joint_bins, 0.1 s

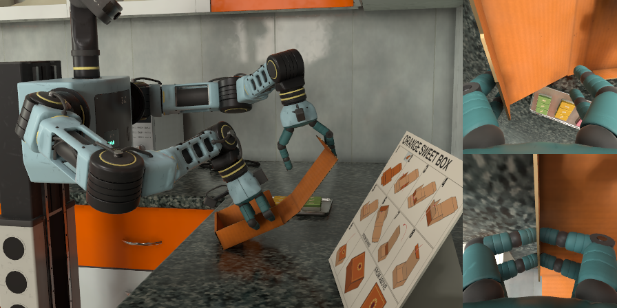R joints 67 39 -76 117 48 -83 -29, 495 -77 907, 47 11 -88, -25 97 -1, 0, tips 19 -6 107, 19 5 107, -19 5 107, -19 -6 107. L joints 90 20 -74 79 73 -101 68, 568 77 1036, 24 5 -97, -95 -19 -25, 88, tips 19 51 131, 19 -53 131, -19 -52 131, -19 52 131. Torso joints 670. Base. Camera 723 -1338 1283, -23 96 -16, 97 23 -2

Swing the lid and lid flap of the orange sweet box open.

126 124 130 118 139 122 131 0 128 128 128 128 128 128 128 128 128 128 128 128 125 132 128 142 128 129 130 198 128 128 128 128 128 128 128 128 128 128 128 128 128 128 128 128
